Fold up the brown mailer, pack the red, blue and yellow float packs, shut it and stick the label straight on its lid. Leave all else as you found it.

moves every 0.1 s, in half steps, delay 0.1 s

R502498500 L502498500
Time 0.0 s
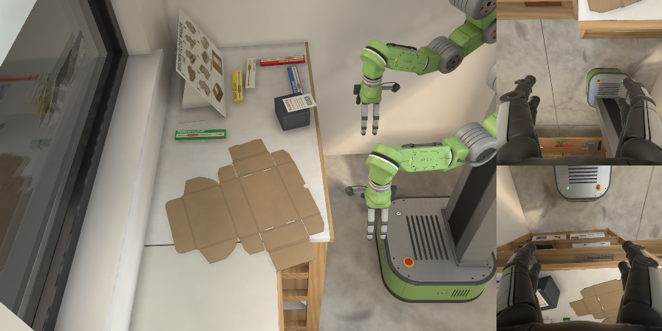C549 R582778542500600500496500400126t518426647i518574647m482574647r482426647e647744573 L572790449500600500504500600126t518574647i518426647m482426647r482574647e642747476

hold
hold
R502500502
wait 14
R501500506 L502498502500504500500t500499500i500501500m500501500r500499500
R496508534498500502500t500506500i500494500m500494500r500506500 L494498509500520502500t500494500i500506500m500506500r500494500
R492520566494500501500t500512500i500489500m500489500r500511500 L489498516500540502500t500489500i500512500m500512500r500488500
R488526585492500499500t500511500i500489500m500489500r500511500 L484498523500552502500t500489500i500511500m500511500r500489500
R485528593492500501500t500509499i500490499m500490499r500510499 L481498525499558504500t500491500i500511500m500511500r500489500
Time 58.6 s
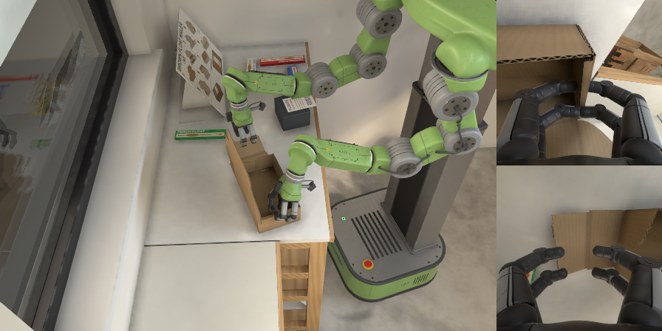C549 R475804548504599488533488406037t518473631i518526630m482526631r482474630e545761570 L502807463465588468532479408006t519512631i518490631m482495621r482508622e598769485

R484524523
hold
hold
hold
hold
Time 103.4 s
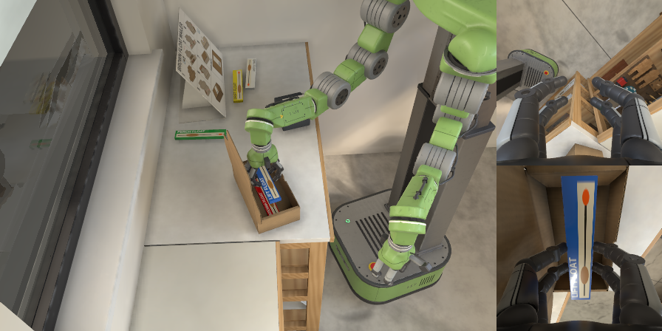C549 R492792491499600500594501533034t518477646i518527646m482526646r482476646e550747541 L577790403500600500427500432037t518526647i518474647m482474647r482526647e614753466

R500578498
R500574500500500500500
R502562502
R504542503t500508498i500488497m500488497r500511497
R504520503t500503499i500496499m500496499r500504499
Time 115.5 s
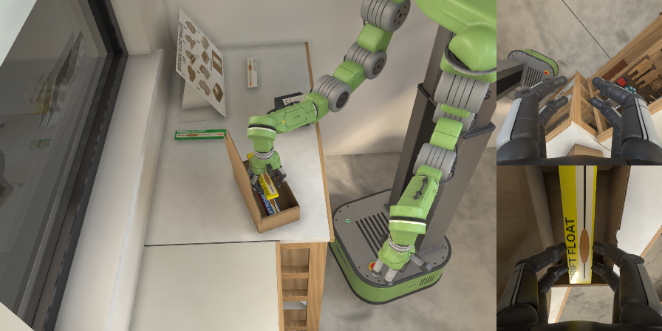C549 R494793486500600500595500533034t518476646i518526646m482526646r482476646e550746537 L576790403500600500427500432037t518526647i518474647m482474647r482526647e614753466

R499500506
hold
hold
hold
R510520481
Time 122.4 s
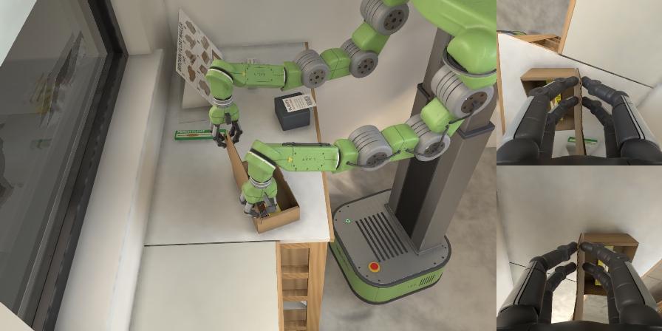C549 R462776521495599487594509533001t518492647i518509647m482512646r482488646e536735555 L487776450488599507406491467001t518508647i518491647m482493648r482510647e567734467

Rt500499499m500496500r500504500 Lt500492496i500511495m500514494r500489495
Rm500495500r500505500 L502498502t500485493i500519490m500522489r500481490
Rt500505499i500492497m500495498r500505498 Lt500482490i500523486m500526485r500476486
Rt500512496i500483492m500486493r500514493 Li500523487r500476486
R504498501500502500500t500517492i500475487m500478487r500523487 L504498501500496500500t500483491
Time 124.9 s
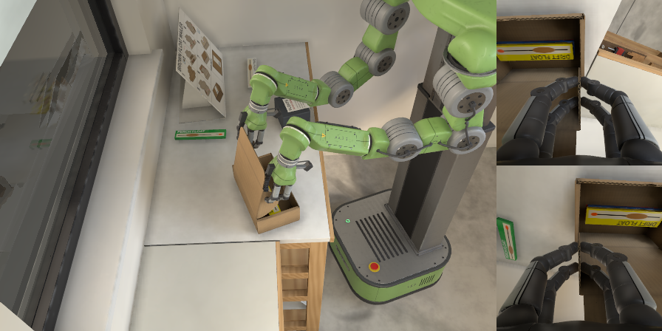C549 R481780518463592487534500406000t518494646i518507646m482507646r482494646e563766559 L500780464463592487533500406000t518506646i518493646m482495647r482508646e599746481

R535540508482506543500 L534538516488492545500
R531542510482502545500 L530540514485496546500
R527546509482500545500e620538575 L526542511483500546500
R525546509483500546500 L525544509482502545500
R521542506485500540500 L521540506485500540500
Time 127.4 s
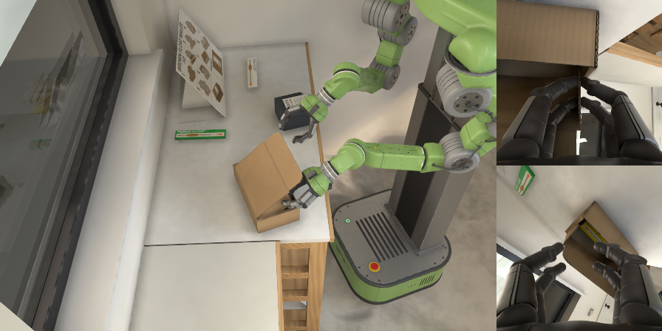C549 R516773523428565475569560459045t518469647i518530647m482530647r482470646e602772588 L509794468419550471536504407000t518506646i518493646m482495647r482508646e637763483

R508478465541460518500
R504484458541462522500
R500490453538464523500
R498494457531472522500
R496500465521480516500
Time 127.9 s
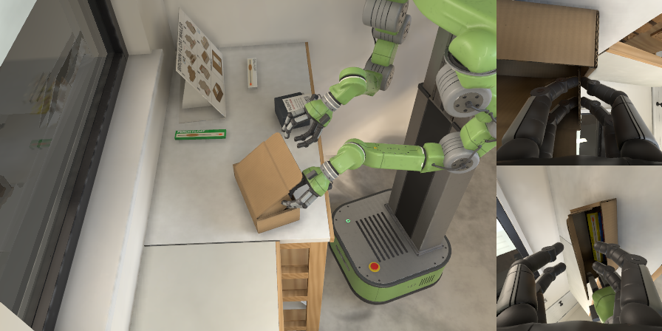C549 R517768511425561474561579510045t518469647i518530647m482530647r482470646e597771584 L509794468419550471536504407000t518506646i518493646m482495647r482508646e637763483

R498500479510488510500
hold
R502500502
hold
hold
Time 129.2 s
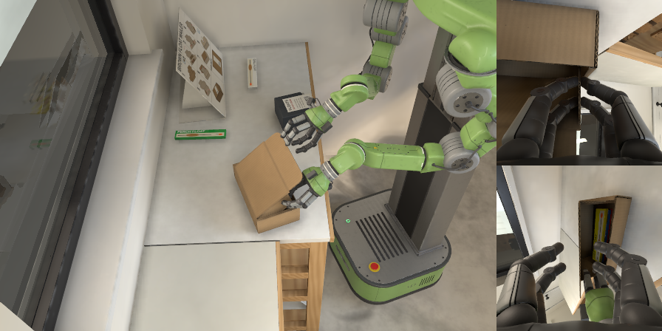C549 R516769508423558473555581519045t518469647i518530647m482530647r482470646e596771583 L509794468419550471536504407000t518506646i518493646m482494647r482508646e637763483

R483518493497504508500
R476524489496504511500t500505500i500495500m500494500r500505500
R475522491496502511500t500504500i500496500r500506500
R483514495t500504499i500494498m500494498r500507498
Rt500502500i500498500m500499500r500502500
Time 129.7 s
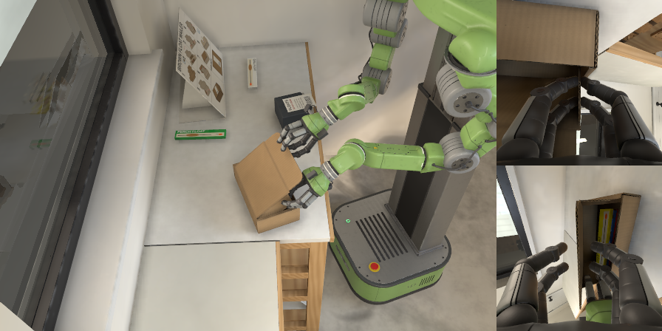C549 R511773506419552474550585516033t518476647i518525647m482523647r482475647e596773583 L509794468419550471536504407000t518506646i518493646m482494647r482507646e637763483

R500500500500500502500t500504499i500495499m500494499r500505499
Rt500500501i500501501m500502501r500499501
Rt500503501i500497501m500496501r500504501
Rt500504501i500497501m500496501r500504501
Rt500505500i500495500m500494500r500505500
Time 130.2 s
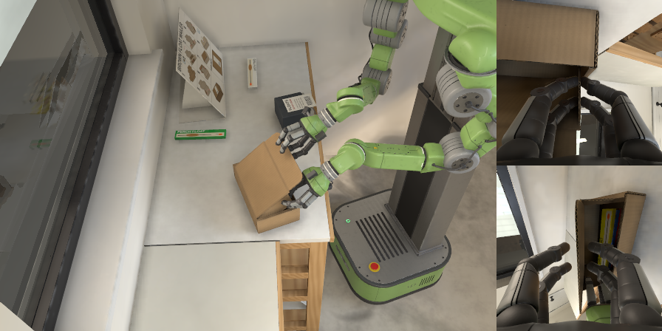C549 R510774505418551473548586516024t518480647i518520647m482519647r482480647e596774583 L509794468419550471536504407000t518506646i518493646m482494647r482507646e637763483

Rt500506500i500494500m500494500r500506500
Rt500506500i500495500m500494500r500506500
Rt500506500i500495500m500494500r500506500
Rt500506500i500494500m500494500r500506500
Rt500506500i500495500m500494500r500506500
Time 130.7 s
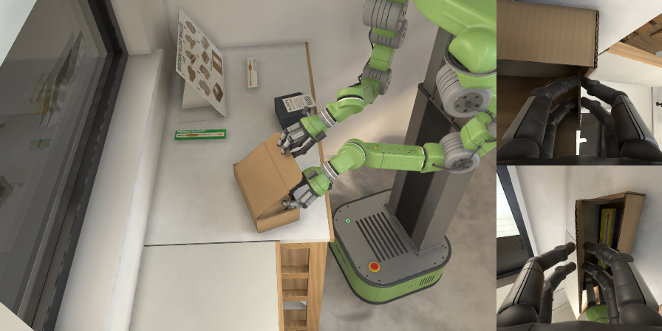C549 R510774505418551473548586516007t518489647i518513647m482510647r482489647e596774583 L509794468419550471536504407000t518506646i518493646m482494647r482507646e637763483

Rt500506500i500494500m500495500r500506500
Rt500501499i500494500m500498499r500505499
Rt500506497i500492497m500489495r500509496
Rt500512494i500485492m500481490r500516491
Rt500517492i500480488m500476487r500522487
hold
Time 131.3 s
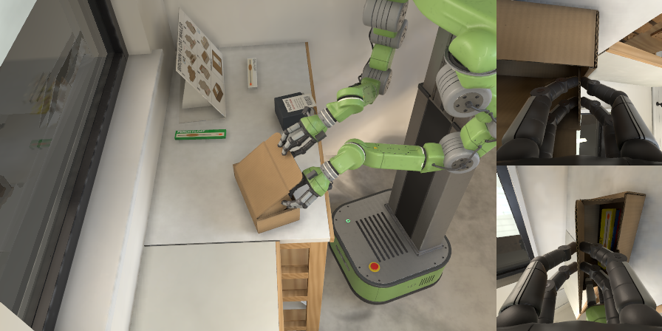C549 R510774505418551473549586516000t518493647i518507647m482507647r482493647e596774583 L509794468419550471536504407000t518506646i518493646m482494647r482507646e637763483

hold
hold
Lt500491496i500512494m500513494r500488495
L500500500500502500500t500499500i500501500m500501500r500499500
L502498502t500501500i500499500m500499500r500501500
L502498502500502500500t500501500i500499500m500499500r500501500
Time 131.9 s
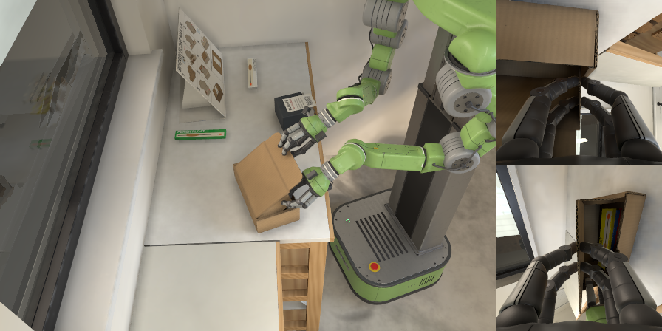C549 R510774505418551473549586516000t518494647i518507646m482507647r482494647e596774583 L509794468418550472535504406000t518508647i518492647m482493648r482509647e638763483

L506494503500502498500t500502499i500498499m500499499r500501499
L515488505501502494500t500502499i500497499m500498499r500502499e510496500
L535470508503504486500t500508499i500492500m500490499r500509499e516496499
L553458508502506476500t500514499i500487501m500485500r500516500e520494500
L555460490496512467500t500515499i500487500m500485500e505494507
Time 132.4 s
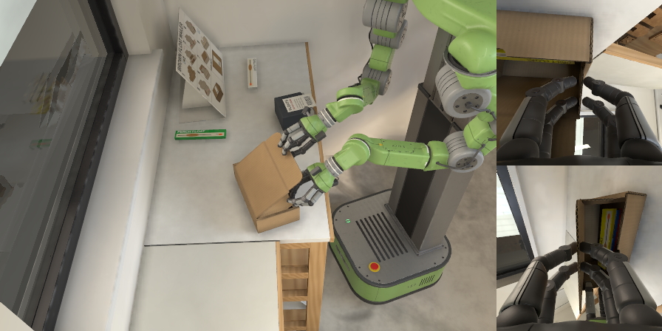C549 R510774505418551473548586516000t518494647i518507646m482507647r482494647e596774583 L517789470423559475532502405018t518518646i518484646m482484646r482518646e641762483

Re500498500 L545472468489522461500t500508500i500491500r500507500e483502513
Re500496500 L525486452489532461500t500502501r500502500e458510517
Re500496500 L508496443490540466500t500499501e435512510
L494502444498546469500e421502496
L483506450507550475500e407490477
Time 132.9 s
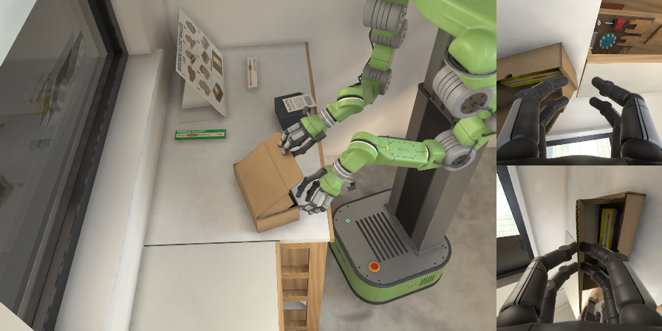C549 R510774505418551474549586516000t518494647i518507646m482507647r482494647e596773583 L523787458440580491499488401034t518526647i518475646m482475647r482525646e629763485

L478508455512554480500
L477510461515556484500
L475510471518554493500
L473514479518554499500
L474518487521554510500
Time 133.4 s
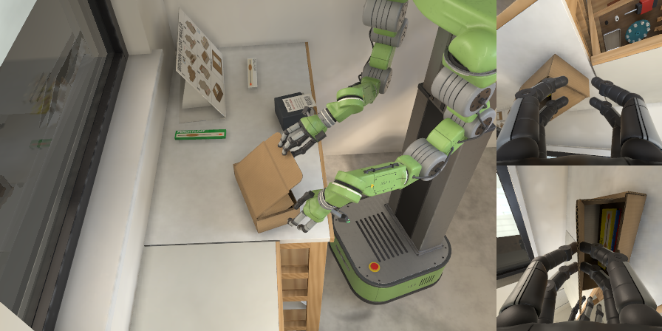C549 R510774505418551473548586516000t518494647i518507646m482507647r482494647e597773583 L516790449455584531448504414034t518525647i518475646m482475647r482525646e606758471

L475520493523552516500
L476520500523548520500
L475520504524546525500
L475522504524546525500
L475520504522546522500
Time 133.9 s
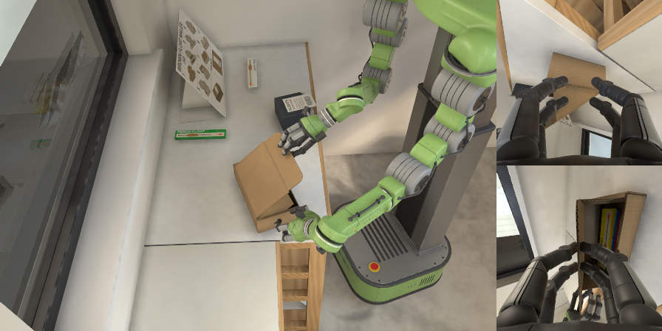C549 R510774505418551473548586516000t518494647i518507646m482507647r482494647e597773583 L509796450465564568414506450034t518525647i518475646m482475647r482525646e591755456

L479516502519536520500
L486510501514524515500
L494504501505512507500
L500498502500504502500
hold
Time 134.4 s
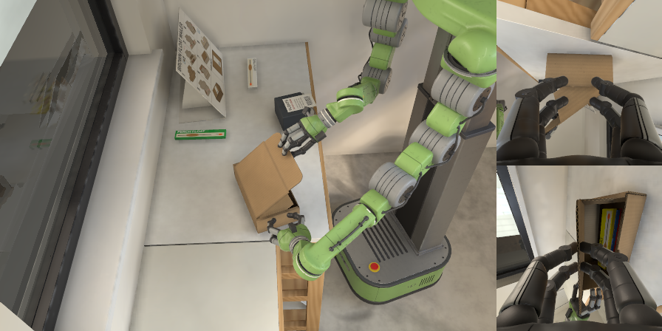C549 R510774505418551474548586516000t518494647i518507646m482507647r482494647e597773583 L506798450474553581405500469034t518525647i518475646m482475647r482525646e581751448

hold
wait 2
L500500502
hold
L500498502
hold
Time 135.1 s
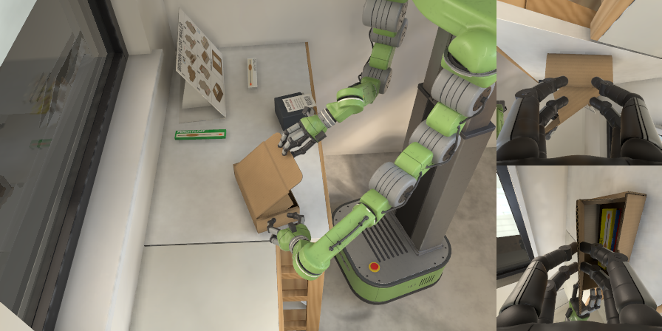C549 R510774505418551474548586516000t518494647i518507646m482507647r482494647e597773583 L505798450474553581405500469034t518525647i518475646m482475647r482525646e581751448

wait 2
Lt500504501i500495501m500496501r500504501
Lt500523503i500476503m500477503r500523503
Lt500550497i500448497m500450497r500551497
Lt500561484i500439487m500435484r500561487
Lt500548478i500448479m500447479r500553479
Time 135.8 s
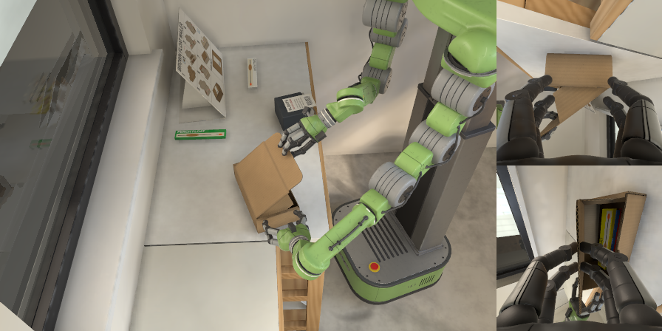C549 R510774505418551474548586516000t518494647i518507646m482507647r482494647e597773583 L505798450474553581405500469126t518575644i518428646m482427646r482572646e581751448

Lt500526483i500470483
hold
hold
Lt500505495
L497506514t500502497
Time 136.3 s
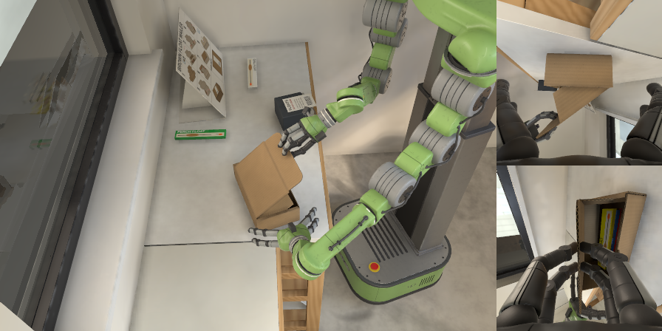C549 R510774505418551474548586516000t518494647i518507646m482507647r482494647e597773583 L505798450474553581405500469126t518600628i518398629m482398629r482602629e581751448

L488524541t500501499
L483536560
L483536560
L485528550
L490524543
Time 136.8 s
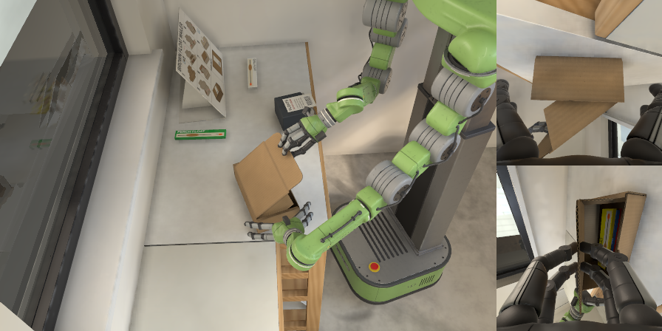C549 R510774505418551473548586516000t518494647i518507646m482507647r482494647e597773583 L501807463474553581405501470126t518601627i518398629m482398629r482602629e580757454

L492518531
L497508516
hold
hold
Lt500495504i500505503m500505503r500495503
hold
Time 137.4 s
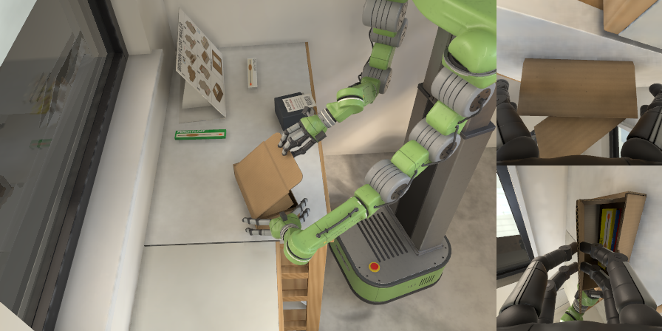C549 R510774505418551473548586516000t518494647i518507646m482507647r482494647e597773583 L500809467474553581405500469126t518601627i518398629m482398629r482602629e580758456

Lt500495504i500505503m500505503r500494504
Lt500495505i500506503m500505503r500494503
Lt500495504i500506503m500505503r500494503
Lt500495504i500505503m500505503r500495503
Lt500494504i500505504m500504503r500495504
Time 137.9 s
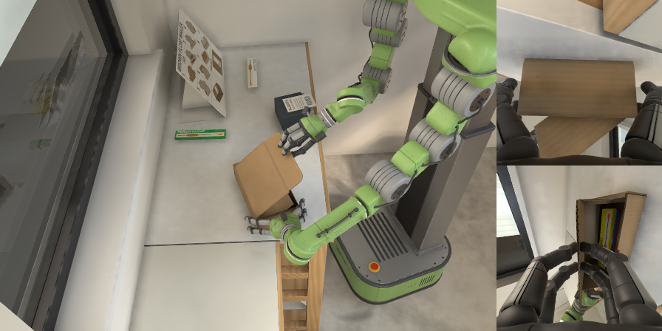C549 R510774505418551473548586516000t518494647i518507646m482507647r482494647e597773583 L500809467474553581405500469126t518593634i518407634m482406634r482592634e580758456

Li500505504m500504503
Rt500516492r500520490 Lt500496503i500505504m500506505r500495504
Lt500497503i500505504m500501501r500494504
Lt500497503i500505504m500501500r500494504
Lt500496503i500502501r500499501
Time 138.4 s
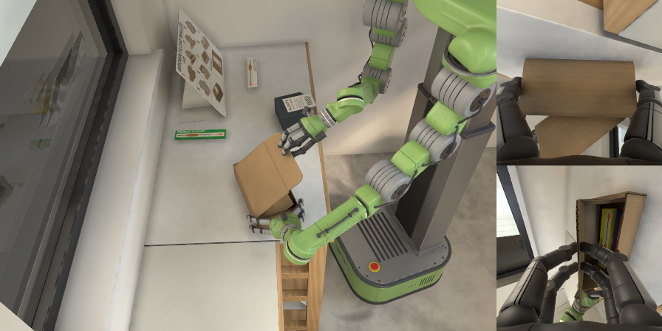C549 R510774505418551473548586516000t518494647i518507646m482507647r482493647e597773583 L500809467474553581405500469126t518585640i518414640m482410637r482585640e580758456

Lt500495503i500501500
Lt500495503
Lt500498501i500507504m500505503r500493504
Lt500496501i500513506m500510505r500487505
Lr500489505
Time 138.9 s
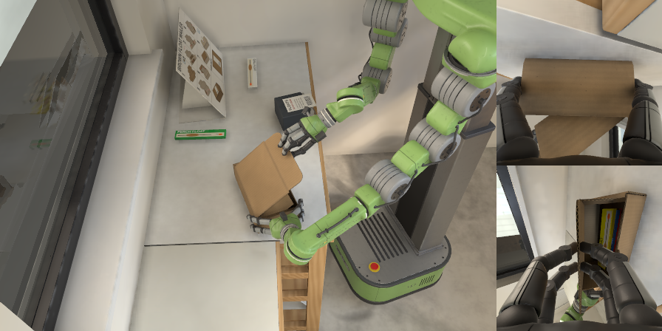C549 R510774505418551473548586516000t518494647i518507646m482507647r482493647e597773583 L500809467474553581405500469126t518581643i518416640m482413638r482583641e580758456

Lm500506503r500492504
Lt500497501i500511505r500492503
Lt500496502i500512506m500505503r500489505
Lt500495502i500514506m500506503r500488505
R502502502497500506500 Lt500494503i500516507m500508504r500488506
R505510505492500521500 Lt500493503i500518507m500509504r500486506
R509520506487500536500 Lt500492503i500519507m500510504r500485506
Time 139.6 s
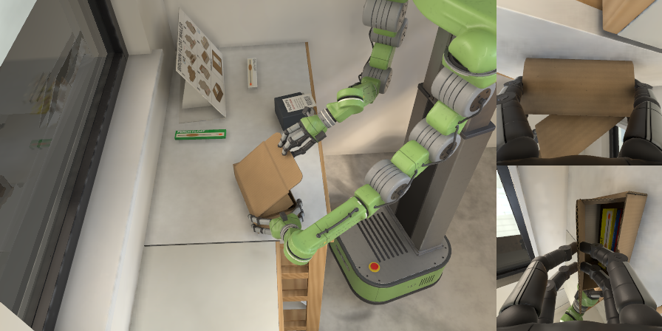C549 R510774505416547473545588515000t518494647i518507646m482507647r482493647e598774587 L500809467474553581405501469126t518579643i518417641m482417640r482581642e580758456

R511524506486502542500 L501502504i500521507m500510504r500483506
R507526505486500544500 Lt500490504i500522508m500510505r500482507
R502530502483500546500 Lt500489504i500523508m500511505r500481507
R496536499484500544500t500516491i500482491m500478489r500521489 Lt500488504i500524508m500512505r500479507
R483540493487500540500 Lt500487505i500525509m500513506r500478508
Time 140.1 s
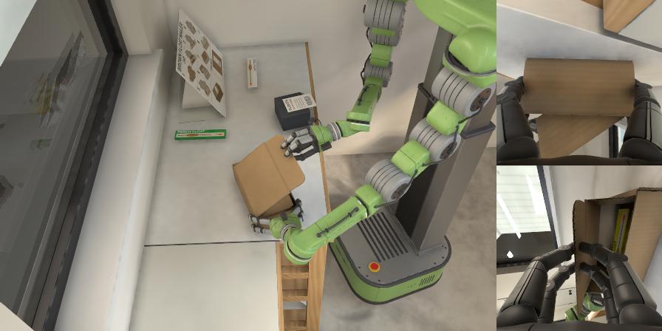C549 R512779507405508470507600502000t518493647i518506645m482506646r482493647e601778597 L500809467474553581405501469126t519579643i518419642m482419641r482580642e580758456

R470540488490498535500 Lt499485505i500526508m500513505r500476508
R460534483491498525500i500483490r500523487 Lt499482507m500511504r500474509
R463524481493500515500t500511495i500490495m500489495r500515493 Lt499481507i500527508m500519506r500471510
R474516485497500504500t500504499i500501501m500499500r500504499 Lt499480507i500527507m500519506r500469510
R487510492501500496500t500501499i500505502m500504501r500501499 Lt498479508i500529508m500520506r500467510
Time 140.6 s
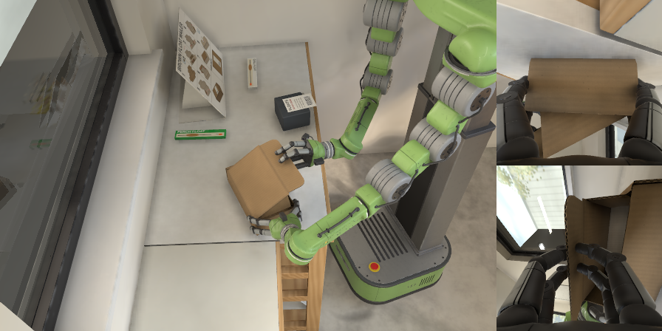C549 R505786504406482470483598495000t519488648i518501643m482502644r482489648e600782590 L499808466471553580406501466126t520581642i518423644m482425643r482582641e581758456

R492506497501500492500t500501499i500506502m500505501r500501499 Lt498478508i500530508m500521506r500465510
R496504499504500491500t500502499i500503502m500502501r500502499 Lt498477508i500532508m500522506r500464510
R500502502504500487500t500501499i500502501m500501500r500501499 L507506507500506502500t499476507i500535507m500525506r500463509
R504502503506500481500t500497499i500505500m500505500r500497499 Lt499476507i500537507m500527506r500462509
R504500503509500475500t500492499i500512501m500512501r500491499 Lt499475507i500539508m500529507r500461509
